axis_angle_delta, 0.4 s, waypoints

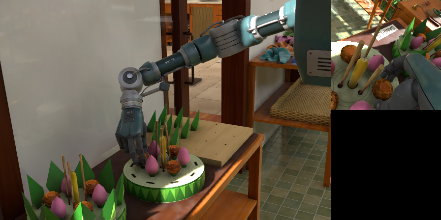R 520 71 90, -16 -6 -99, -34 94 0, 41, tips 15 19 125, 24 75 126, 6 75 125, -10 41 62, -22 40 56. Base. Camera -67 937 601, 47 -81 -34, -87 -49 -4

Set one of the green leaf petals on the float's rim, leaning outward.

position: 0.0 -1.1 13.2; rotation: 0.03 -0.07 1.00 2.5; gripper: 4.7; thumb: 0.0 -0.3 0.0; index: 0.0 0.3 0.0; middle: 0.0 0.2 0.0; ring: 0.0 0.0 0.3; little: 0.1 0.0 0.3
base: 0.0 0.0 0.0
